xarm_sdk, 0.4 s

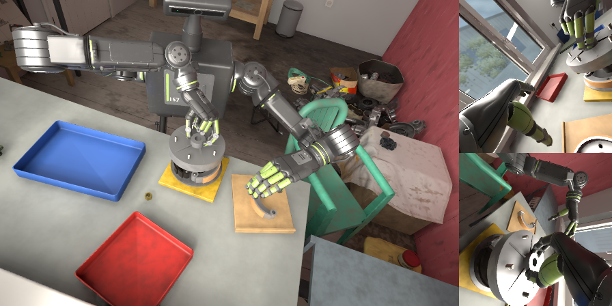R 331 40 169, 40 -16 -90, 37 93 0, 34, tips 16 22 124, 24 71 125, 7 71 125, -10 43 56, -22 41 51. L 490 218 172, 28 -38 -88, -28 84 -46, 96, tips 15 12 123, 21 -106 124, 4 -106 125, -13 -107 122, -28 -104 102. Base. Camera 853 12 733, -64 16 -76, 4 99 16
right.set_servo_cartesian([331.2, 40.1, 168.7, 179.7, 25.4, 158.1])
right.set_gripper_position(299)
right.move_thumb(15.9, 22.2, 124.1)
right.move_index(23.7, 71.0, 125.2)
right.move_middle(6.7, 70.9, 125.1)
right.move_ring(-10.5, 43.1, 55.6)
right.move_little(-21.9, 41.4, 50.7)
left.set_servo_cartesian([489.7, 217.6, 172.1, -152.6, 7.4, -157.7])
left.set_gripper_position(850)
left.move_thumb(15.0, 12.0, 123.1)
left.move_index(21.1, -105.6, 124.2)
left.move_middle(4.0, -106.2, 125.3)
left.move_ring(-12.5, -106.9, 121.5)
left.move_little(-28.1, -104.4, 102.2)
base.move(0.0, 0.0, 0.0)

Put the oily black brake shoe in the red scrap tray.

right.set_servo_cartesian([348.3, -17.1, 169.6, 180.0, 25.2, 144.2])
right.set_gripper_position(171)
right.move_thumb(17.3, 49.6, 115.2)
right.move_index(21.7, 56.3, 121.2)
right.move_middle(6.1, 57.1, 120.0)
right.move_ring(-10.7, 43.5, 55.4)
right.move_little(-21.5, 41.4, 50.7)
left.set_servo_cartesian([489.4, 217.1, 172.3, -152.6, 7.4, -157.7])
base.move(0.2, 0.0, 0.0)
